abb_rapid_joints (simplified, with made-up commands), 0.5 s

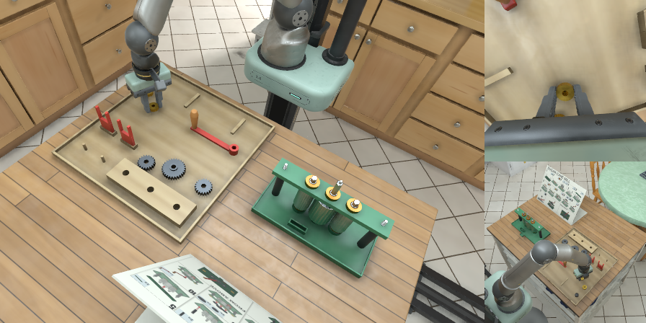R joints 39 33 16 116 -15 33 -83, 452 -200 21, 0 0 -100, 94 -34 0, 28. Torso joints 536. Base. Camera 924 331 718, -54 -25 -81, -54 84 10
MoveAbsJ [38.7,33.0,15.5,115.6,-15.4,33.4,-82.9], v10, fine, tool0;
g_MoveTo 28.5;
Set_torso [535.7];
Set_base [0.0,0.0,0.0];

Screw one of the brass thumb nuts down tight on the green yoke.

MoveAbsJ [38.7,24.5,20.8,117.0,-13.3,40.5,-87.3], v150, fine, tool0;
g_MoveTo 0.8;
